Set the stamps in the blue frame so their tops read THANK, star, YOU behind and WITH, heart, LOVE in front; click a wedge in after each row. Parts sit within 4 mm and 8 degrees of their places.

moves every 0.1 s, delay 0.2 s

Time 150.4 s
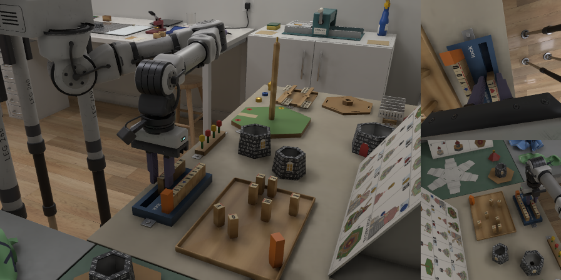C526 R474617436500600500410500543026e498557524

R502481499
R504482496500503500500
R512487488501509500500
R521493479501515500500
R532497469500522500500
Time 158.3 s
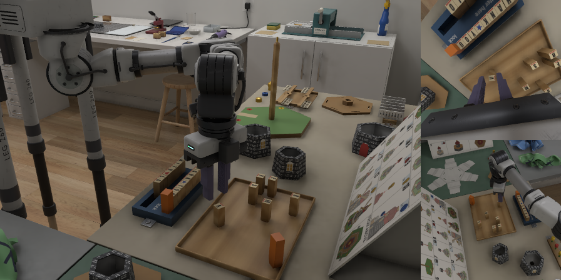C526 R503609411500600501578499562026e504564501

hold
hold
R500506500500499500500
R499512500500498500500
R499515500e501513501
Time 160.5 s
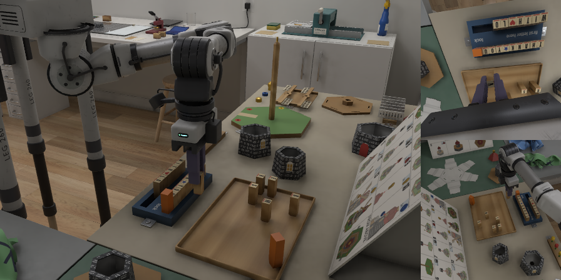C526 R492601416501600501524499597015e502553506

R471501514500449501500e495488510
R472506514500450501500e495490510
R475511513500453501500e495490510
R480520510500463500500
R486526507500475500500
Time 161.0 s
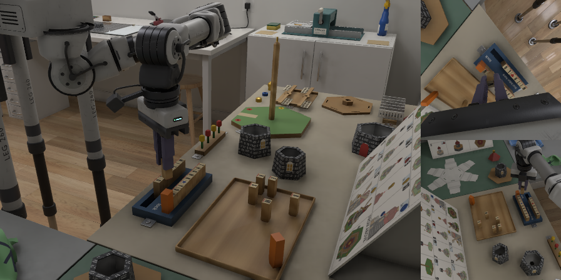C526 R477600424500600500434500575015e499544512

R492524504500486501500
R497518501
R500510500500499500500
hold
hold
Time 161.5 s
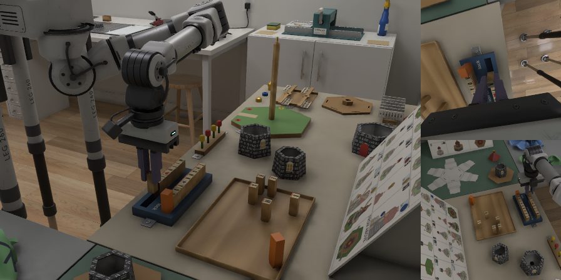C526 R470611427500600501409499542015e498544514

R500500500
hold
R500501501
R501503501
R501505501
R500507500
R500509500
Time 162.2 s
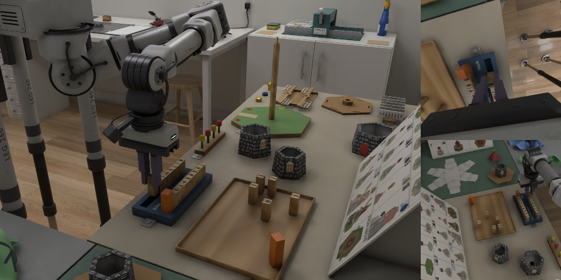C526 R470612427500600501409500542015e498545514

R500509500
R501507501
R501504503500500500511
R501502502
hold
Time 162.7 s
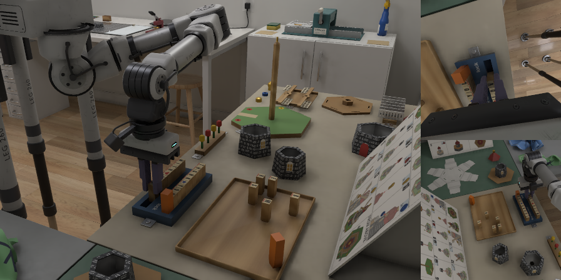C526 R471616428500600501409500542015e499546513

R500500500
hold
hold
R500493500
R501486500
R502481500500499500500
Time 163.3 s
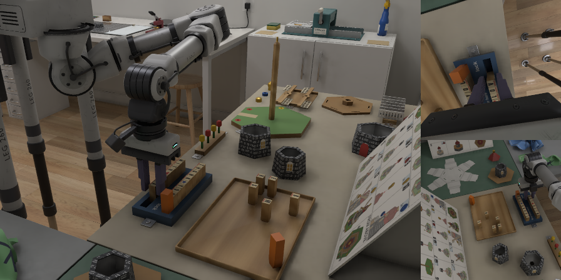C526 R471617428500600501409500542026e499547514

R506482501500496500500
R517487502500488500500
R530493503500480500500
R544497504500470500500
R555499505500463500500
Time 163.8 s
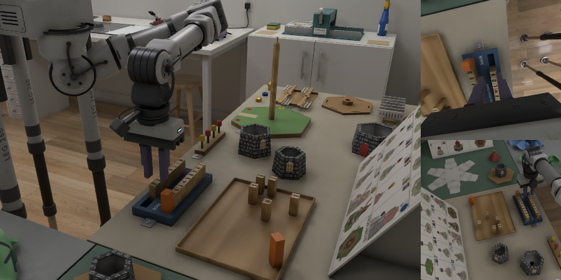C526 R474609429500600500406500535026e497543517

R560500506500459500500
R561500506500458500500
R562500505500458499500
R562501505501458499500
R557502505501461499500
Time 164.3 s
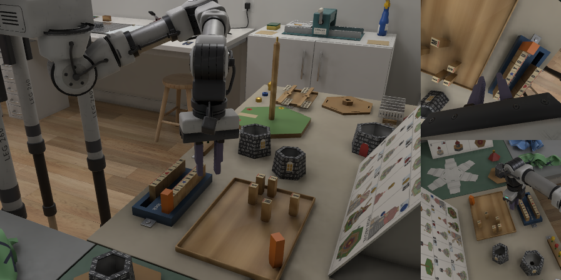C526 R503608432499600500405499468026e494541522

R550503505500466499500
R537507503500475499500
R523510501500484500500
R510507500500493500500
R503502500500498499500
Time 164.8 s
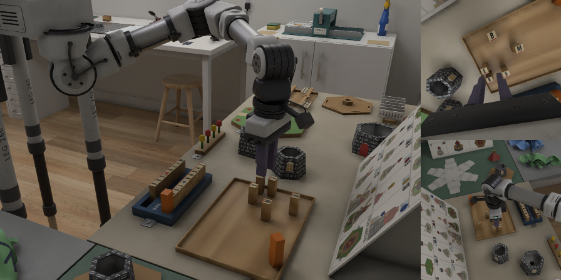C526 R531609435500600501445501417026e496541519

hold
hold
R501503501
R501506502
R500509501
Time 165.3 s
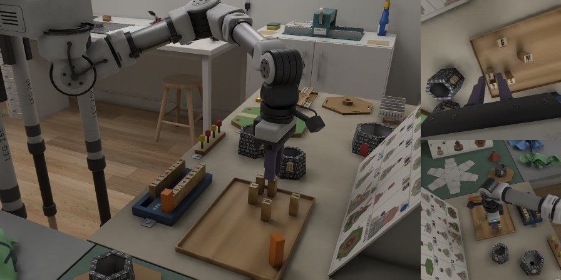C526 R534611435500600501450501413026e496542518

R500511500
R500511500
R500509500500500500474
R500505500
hold
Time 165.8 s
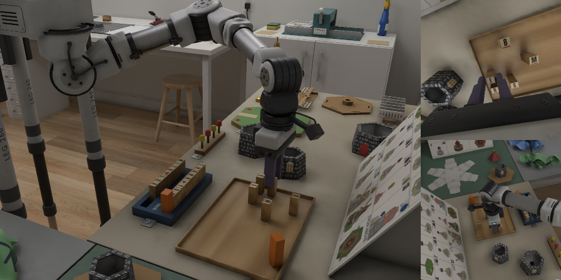C526 R534616436501600501450501413026e497544518

hold
hold
hold
hold
hold
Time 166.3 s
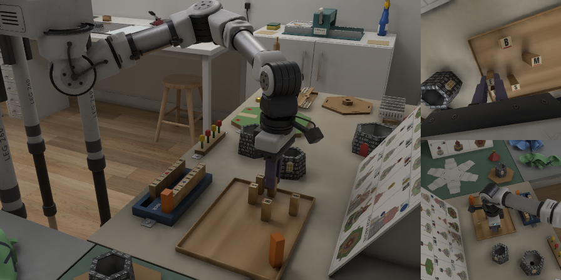C526 R534617436501600501450501413015e497545518

R500493500
R500484500
R500474500
R499469500e496490501
R494468499e498497503
R486473498e499500504
